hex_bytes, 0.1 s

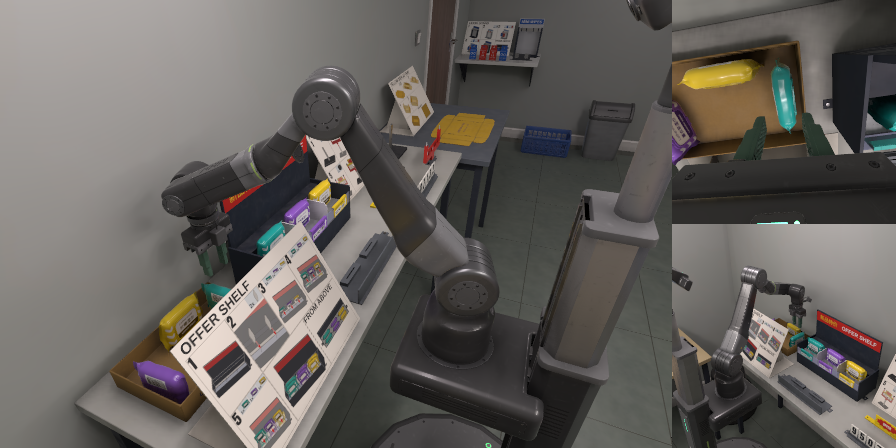R -316 615 796, 0 100 0, 49 -1 87, 42. Base. Camera 784, -2 54 84, 100 4 0

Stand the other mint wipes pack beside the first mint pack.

7FF80385B7FE7F77C49E2800800800
